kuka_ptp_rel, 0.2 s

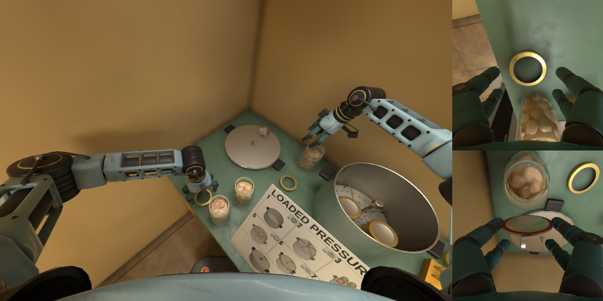R joints 68 57 -72 72 -89 71 49, 579 -350 181, 19 25 -95, -79 61 0, 65, tips 18 -41 131, 19 40 131, -19 36 131, -19 -36 131. L joints 64 35 -96 106 -117 77 17, 386 95 69, 0 0 -100, 53 -85 0, 77, tips 19 47 131, 19 -47 131, -19 -47 131, -19 47 131. Torso joints 751. Base. Head 0 53. Camera 129 -1 683, 60 0 -80, 0 -100 0

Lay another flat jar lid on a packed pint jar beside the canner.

R: PTP_REL {A1 -8.82, A2 5.39, A3 5.23, A4 1.14, A5 13.88, A6 -9.62, A7 -12.39}
R: GRIP(50.3)
L: PTP_REL {A1 0.00, A2 -0.04, A3 0.01, A4 -0.14, A5 0.06, A6 -0.03, A7 -0.10}
L: GRIP(77.5)
